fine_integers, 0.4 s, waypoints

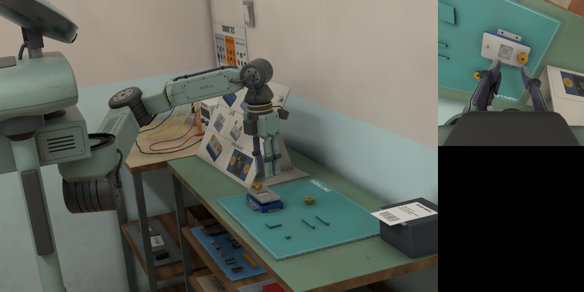R 675 114 96, 1 0 -100, -31 95 0, 40. Camera 111 -1446 638, 26 92 -27, 95 -30 -11
67520,11409,9574,-4880,30969,12,4039

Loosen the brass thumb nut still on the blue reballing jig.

65645,13361,8329,3740,31189,-63,4043
